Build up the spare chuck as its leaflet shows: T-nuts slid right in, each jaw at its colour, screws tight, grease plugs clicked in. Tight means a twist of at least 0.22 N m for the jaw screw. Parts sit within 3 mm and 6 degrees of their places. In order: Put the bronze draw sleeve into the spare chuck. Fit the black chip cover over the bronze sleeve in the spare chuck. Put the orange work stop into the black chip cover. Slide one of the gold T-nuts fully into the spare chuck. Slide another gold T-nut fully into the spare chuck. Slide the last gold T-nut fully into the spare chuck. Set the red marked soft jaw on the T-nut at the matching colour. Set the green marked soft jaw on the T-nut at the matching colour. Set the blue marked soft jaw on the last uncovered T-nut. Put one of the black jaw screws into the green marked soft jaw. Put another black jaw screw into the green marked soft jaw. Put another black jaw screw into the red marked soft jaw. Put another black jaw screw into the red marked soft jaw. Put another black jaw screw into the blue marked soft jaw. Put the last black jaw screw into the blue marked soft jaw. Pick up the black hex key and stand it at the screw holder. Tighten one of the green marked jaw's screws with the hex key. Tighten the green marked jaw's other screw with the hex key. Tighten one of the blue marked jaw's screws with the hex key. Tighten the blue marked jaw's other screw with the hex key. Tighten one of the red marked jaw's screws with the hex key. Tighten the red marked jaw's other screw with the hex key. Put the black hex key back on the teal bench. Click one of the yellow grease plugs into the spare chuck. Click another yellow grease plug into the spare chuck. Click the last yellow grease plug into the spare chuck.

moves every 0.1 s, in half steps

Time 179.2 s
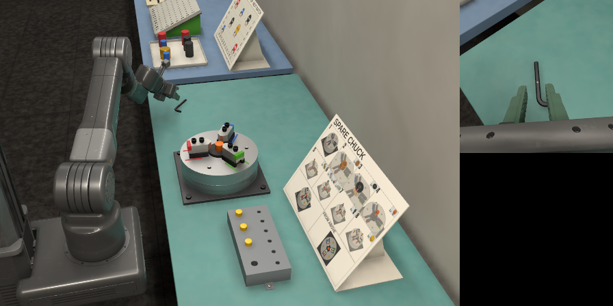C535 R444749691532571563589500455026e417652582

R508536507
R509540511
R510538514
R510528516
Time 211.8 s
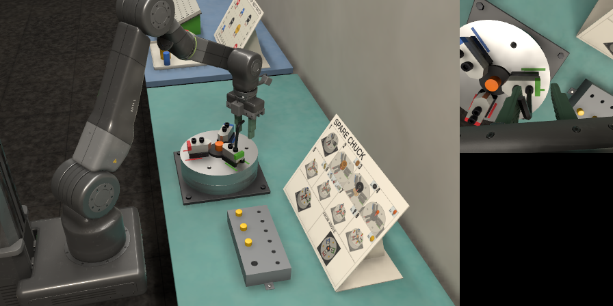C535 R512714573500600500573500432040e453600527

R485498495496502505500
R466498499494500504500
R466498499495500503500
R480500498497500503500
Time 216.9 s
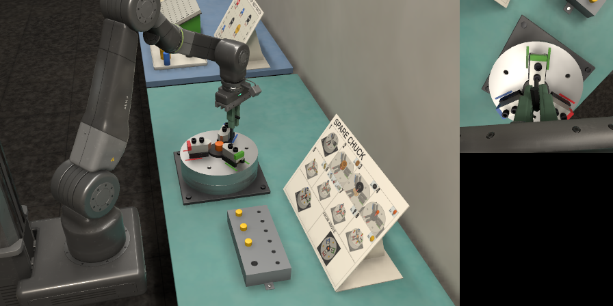C535 R502707575500600500444500417008e446595524

R489496528500396500500
R487496525500396500500
R487496525501394498500
R487496525501394498500
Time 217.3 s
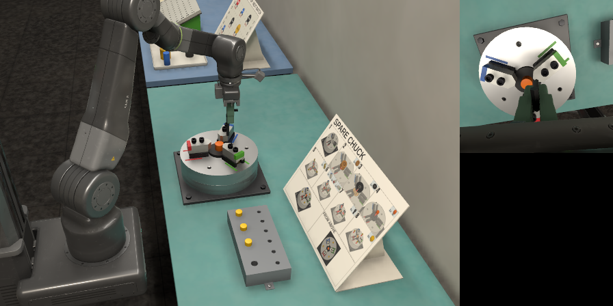C535 R500707582500600500520500402008e445596526

R487494525500396500500
R489494526500396500500
R489494526500396500500
R487496525501396498500
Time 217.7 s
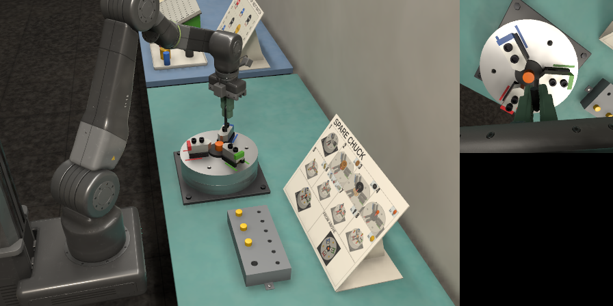C535 R498706588500600500583500444008e445598529

R487496525501394498500
R487496525498394499500
R489496526498396499500
R487496525500396500500
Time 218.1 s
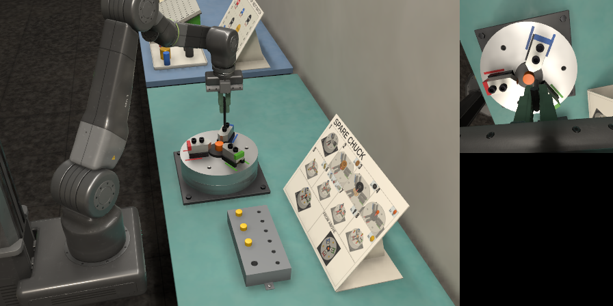C535 R495705594500600500598500520008e444599533

R487494525500396500500
R488494523500404500500
R491496520500414500500
R493496515501438498500
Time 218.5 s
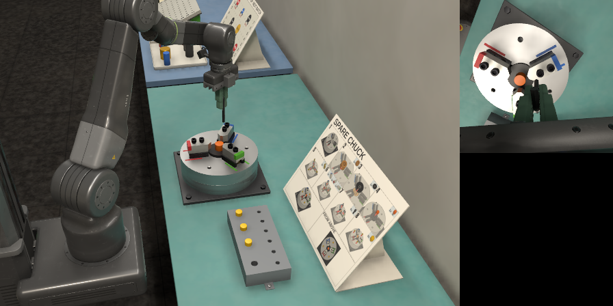C535 R493705600500600500560500580008e443601536

R494496506501462498500
R497496501500482500500
R499498497
hold
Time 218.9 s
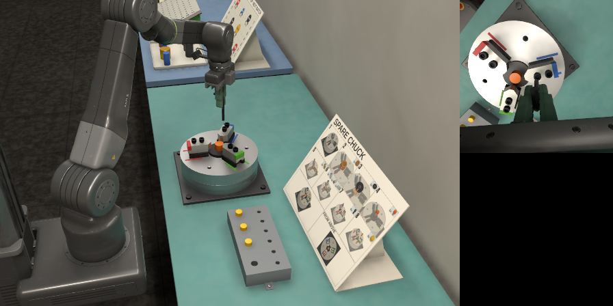C535 R493705601501600500545500589008e443601536

R499498497
hold
R499498497500498500500
R499500497500494500500
R501504498500486500500
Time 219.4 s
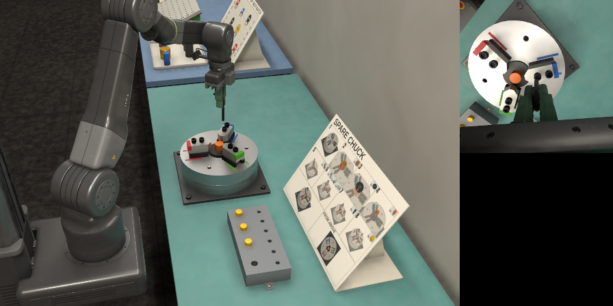C535 R493705601501600499544500590008e443601536

R501512496502470501500
R502522494503452499500
R501524492501448498500
R500520494500454500500
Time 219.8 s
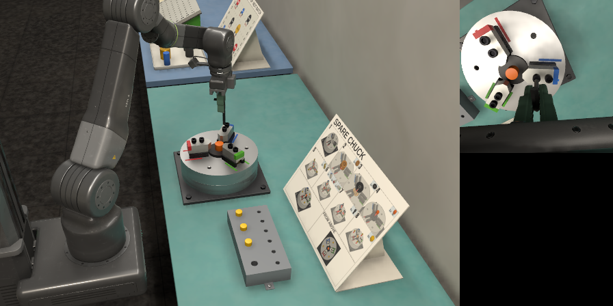C535 R493709600501600500515500599008e444602537

R501514496500470500500
R499510496500486500500
R499506497
R499506497
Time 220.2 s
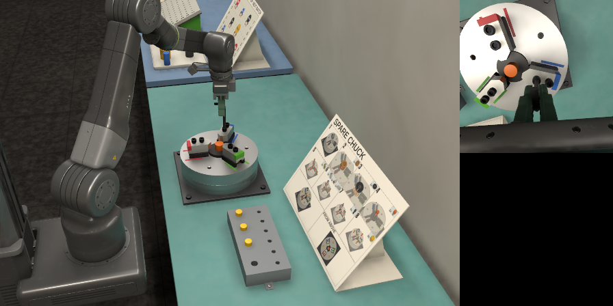C535 R493712600501600500500500600008e444603538

R499504497
hold
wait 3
R499500497
hold
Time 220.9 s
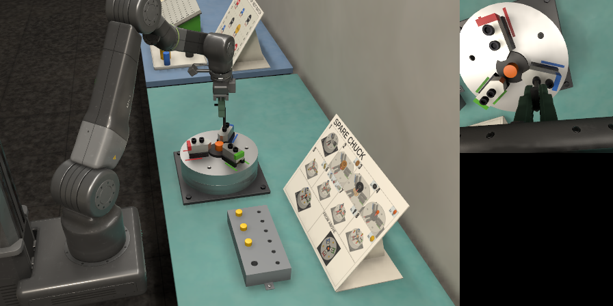C535 R493713600501600500500500600008e445603539

hold
hold
R500500500500514500532
R500500500499530502500
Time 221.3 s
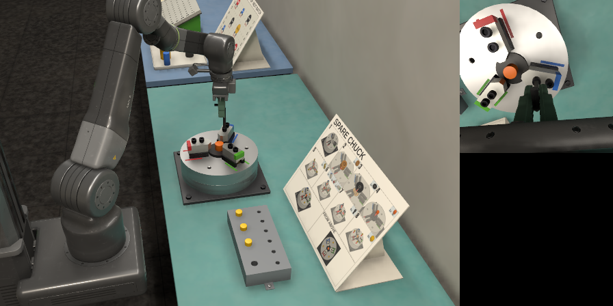C535 R493713600500600500508500600008e445603539

R500500500499536502500
R500500500500536500500
R500500500500536500500
R499498504500536500500
